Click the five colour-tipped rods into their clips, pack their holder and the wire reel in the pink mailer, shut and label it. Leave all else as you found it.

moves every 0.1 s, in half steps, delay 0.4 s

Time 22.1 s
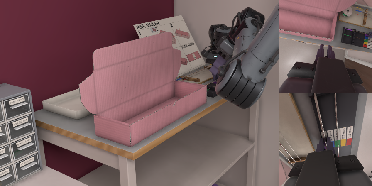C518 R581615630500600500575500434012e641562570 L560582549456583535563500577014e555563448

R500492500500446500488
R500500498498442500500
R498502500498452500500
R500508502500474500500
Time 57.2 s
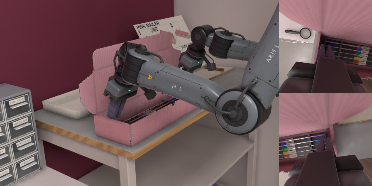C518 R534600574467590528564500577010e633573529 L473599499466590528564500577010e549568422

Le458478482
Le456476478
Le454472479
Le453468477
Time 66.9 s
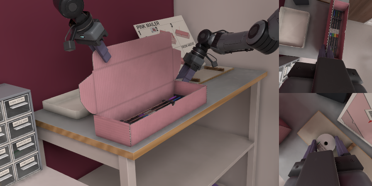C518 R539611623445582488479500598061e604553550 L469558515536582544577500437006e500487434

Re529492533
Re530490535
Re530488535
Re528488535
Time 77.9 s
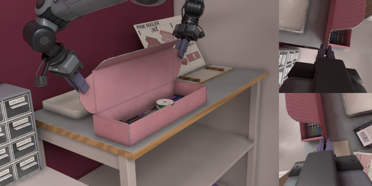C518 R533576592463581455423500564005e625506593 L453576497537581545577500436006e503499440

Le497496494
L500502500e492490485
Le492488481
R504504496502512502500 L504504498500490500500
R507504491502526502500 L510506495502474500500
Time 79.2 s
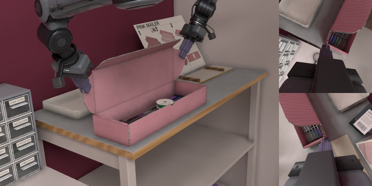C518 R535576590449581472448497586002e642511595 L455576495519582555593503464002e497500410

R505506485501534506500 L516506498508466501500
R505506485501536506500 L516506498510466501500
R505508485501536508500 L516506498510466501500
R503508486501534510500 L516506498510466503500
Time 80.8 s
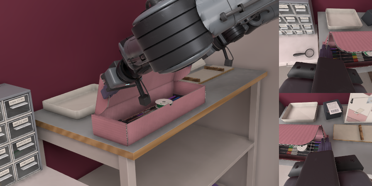C518 R540580577431559543549494587002e658524590 L469580493446560559577506564002e509520375

R507514487504514516500e437538476 L512512497517486506500
R507516487504514518500e444552465 L512514495517488508500
R504516483506510518500e479572452 L512516495517490510500
R507518487510506517500e528588439 L510518495517494512500
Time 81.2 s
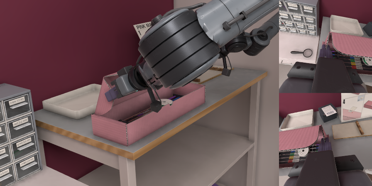C518 R540582574433549555563500578002e648528588 L472582493434550557565501576002e511526376

R511518491512504517500e542574441 L512518495515496513500
R511522493512502519500e535556448 L511520493516498515500
R511526493516502522500e529554445 L511526493520498520500
R511530493521502526500e526554439 L511530491522500524500
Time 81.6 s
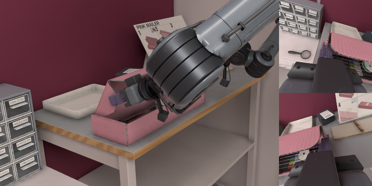C518 R541585572431534564569505572002e640545577 L474585492425534556559495581002e515535380

R511530493521502526500e520550436 L509530491522500524500
R509524493514502519500e513534450 L507522493516500519500
R508512495505502508500e508516475
hold
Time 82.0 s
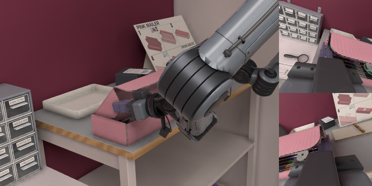C518 R543590570428512568569507572002e647557565 L476590490420512559559493581002e520545386

L500502500
R502504500500500500500
hold
hold
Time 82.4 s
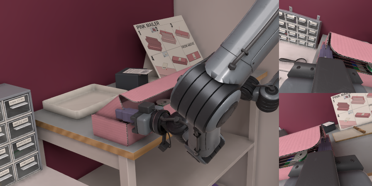C518 R544593569427501569569509572002e648562558 L477593490420501560560492580002e523550389

L500502500500500498514
hold
hold
hold
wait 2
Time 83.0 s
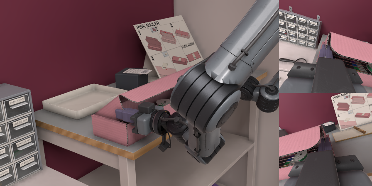C518 R544593569427500569568508572002e649562558 L477593489420500560560492580002e524550389

L521500486
L554498460e536516456
L581498444500500500540e560524432
L587490441500500500540e563520427
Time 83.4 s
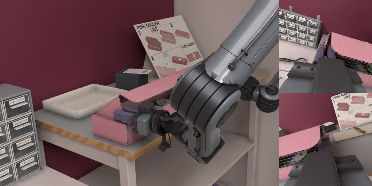C518 R544593569427500569568508572002e649562558 L477593489420501560560492580016e523550389

L568478459494508501540e540496434
L542472482486518499540
L524466500482526500540
L519460508478530500529
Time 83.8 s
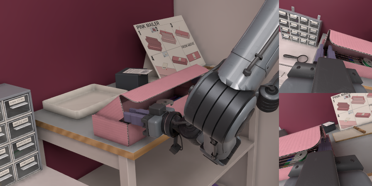C518 R544593569427500569568509573002e649562558 L490592481420502560560492580016e534553377

L517458510478530500500
L517458512478528498500
L518460514478530498500
L518464518478530498500
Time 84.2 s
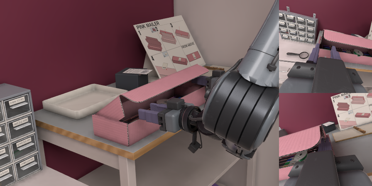C518 R544593569427500569568509572002e649562558 L498587477428508568569498573047e532546368

L516470522478530498500
L517474526478530498500
L515480529478528500500
L515486531478528500500
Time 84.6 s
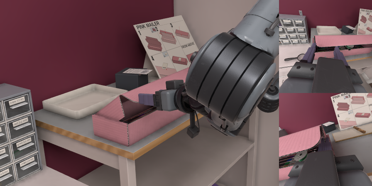C518 R544593569427500569568509572002e649562558 L503577480446523581584510553062e524527357

L516492535478530498500
L514496539478530498500
L514500543478530498500
L513502545476528498500
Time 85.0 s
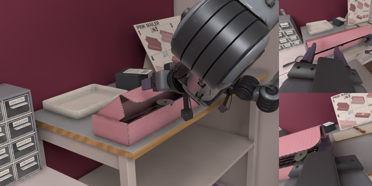C518 R544593569427500569568509572002e649562558 L506571487465537586593517531062e520518356

L513504545476528498500e456492565
L513506545478528498500
L513506545476528498500
L513506545476530498500
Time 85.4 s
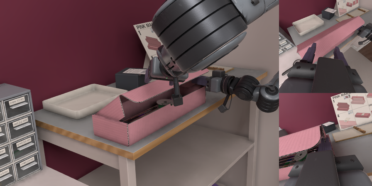C518 R544593569427500569568509572002e649562558 L509571496484552584598520506062e513516365

L511506545478528498500
L513506545478528498500
L513506545476528500500
L510504543476528500500
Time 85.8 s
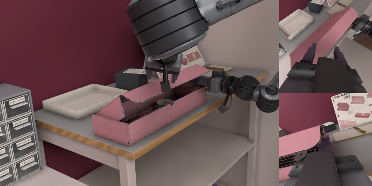C518 R544593569427500569568509572002e649562558 L512572506502566575597518482062e504514382

L512504543478528498500e486466602
L510504543478528498500e492458605
L508506539478526500500e501464606
L509512533480524500500e509474594
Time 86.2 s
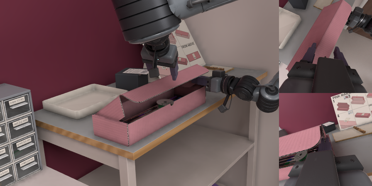C518 R544593569427500569568509572002e649562558 L514573516517578560590512459062e499511403

L506520523488516499500
L503528512
L500528500498502500500
hold
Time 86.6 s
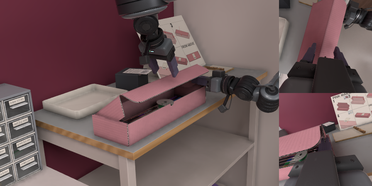C518 R544593569427500569568509572002e649562558 L516574525529586542580502440062e499503425

L500502500
hold
hold
hold
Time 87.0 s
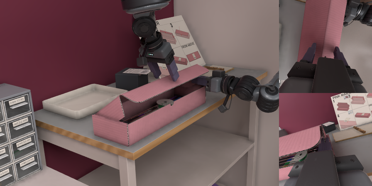C518 R544593569427500569568509572002e649562558 L517579527532588536576499435062e500504429

hold
L502502500
hold
hold
R500502500498500498514
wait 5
R513500489e515506490
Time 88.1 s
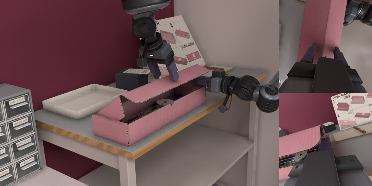C518 R544593569427500569568509572002e649562558 L517579527531588536576500435062e500504429

R537498470e542514474
R554498460500498498500e561512470
R559494468502496496500e572502479
R554484497501488494500e583478510
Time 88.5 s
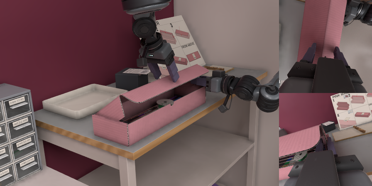C518 R545593569427501569569509572016e649562558 L517579527531588536576500435062e500504429

R545474530503478488500e592442553
R531466551504470481500e582412580
R515466551504468481500e557396591
R494470541502470482500e530400583
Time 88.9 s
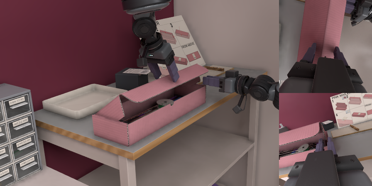C518 R556592562426503567567507574016e661564553 L517579527532588536576499435062e500504429

R475474531502470480500
R458478522502468480500
R442480520502468480500
R431480517504470480500
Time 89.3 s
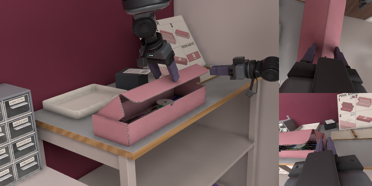C518 R562585572414512549549497587016e678547568 L517579527532588536576499435062e500504429

R429482513504470480500
R429482511502470480500
R429484513502470480500
R430488507502468480484
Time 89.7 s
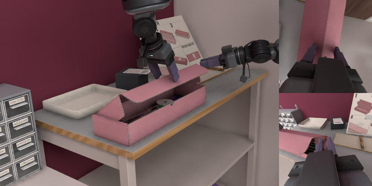C518 R549580577407527526524488596016e677527583 L517579527532588536576499435062e500504429

R432494501502468480500
R437502490502470480500
R440510482502470480500
R443520472502470478500
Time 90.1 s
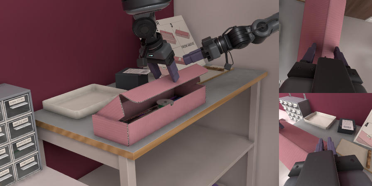C518 R533576580409540506499484599016e668524588 L517579527532588536576499435062e500504429

R444528463504470478500e406506501
R444534459504470480500e401502496
R446536459502470480500
R448534459502470480500
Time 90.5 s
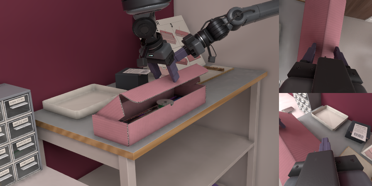C518 R520578576417554486474485595000e652526589 L517579527531588536576499435062e500504429

R448534459504470480500
R448534459504470480500
R448534459504470480500
R452532463502472482500
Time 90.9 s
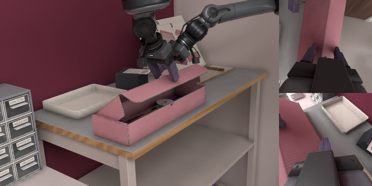C518 R509585568429565471453488588000e635527588 L517579527531588536576499435062e500504429

R458532464502474482500
R465534467502478484500e385460415
R471536469503488492500
R477538474
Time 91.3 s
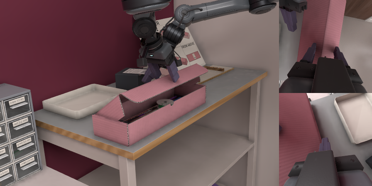C518 R496593558451575457431496572000e602522577 L517579527532588536576499435062e500504429

R493536475
R500524478
R503512490
hold
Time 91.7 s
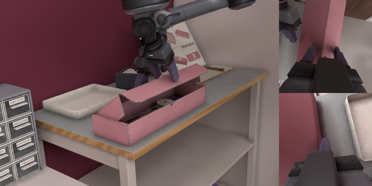C518 R490600551461579453423500564000e585517564 L517579527532588536576499435062e500504429

hold
R500500500 L498510504509500511500
L495520507518500520500
L493522507518498520500
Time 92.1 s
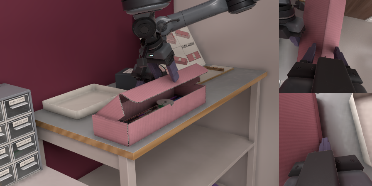C518 R489605547461579454423500564000e584520560 L517579527531588536576499435062e500504429

L491522507514498517500
L489520509509500513500
L489520509507500509500
L487520511
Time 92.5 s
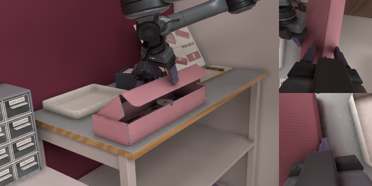C518 R489605547461579454423500564000e584520560 L516582528523587543576512436062e499506426

L487520511
L487518511
L487518511
L491520509509498509500
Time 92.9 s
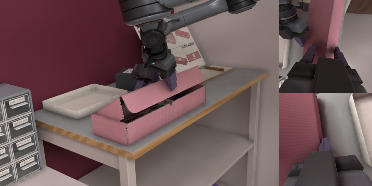C518 R489605547461579454424500564000e584520560 L514586529517586548574521437063e500510424

L496522504514498515500
L500520500516498519500
L502518498514498517519
L502508498500500500500
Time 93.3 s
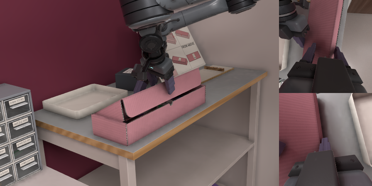C518 R489604548461579454424500564000e584520560 L513589531516586549574522437063e500511425

L504500498486500483500e500488522
L506496495482500478500
R504496504 L509492493480500476500
R513468525 L509490491477500474500
